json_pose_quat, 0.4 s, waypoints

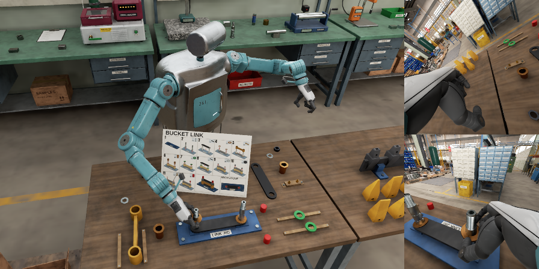R 565 -448 87, 28 57 -77, 89 -45 -1, 26, tips 17 19 107, 16 74 108, 7 45 64. L 520 322 272, 0 0 -100, -100 7 0, 33, tips 15 -14 109, 15 -80 110, 7 -44 74. Base. Camera 1123 -939 1118, -58 53 -62, 67 75 2
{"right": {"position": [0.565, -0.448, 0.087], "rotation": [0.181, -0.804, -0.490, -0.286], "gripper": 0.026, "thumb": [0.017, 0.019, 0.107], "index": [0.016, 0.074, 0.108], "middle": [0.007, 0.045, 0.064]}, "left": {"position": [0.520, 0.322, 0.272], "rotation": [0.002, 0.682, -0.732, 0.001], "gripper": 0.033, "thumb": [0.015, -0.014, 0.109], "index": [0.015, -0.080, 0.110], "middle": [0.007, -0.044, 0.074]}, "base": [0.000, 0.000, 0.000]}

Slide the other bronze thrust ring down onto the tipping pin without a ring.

{"right": {"position": [0.564, -0.448, 0.039], "rotation": [0.181, -0.804, -0.490, -0.285], "gripper": 0.011, "thumb": [0.016, 0.022, 0.106], "index": [0.017, 0.071, 0.107]}, "left": {"position": [0.521, 0.322, 0.272]}}
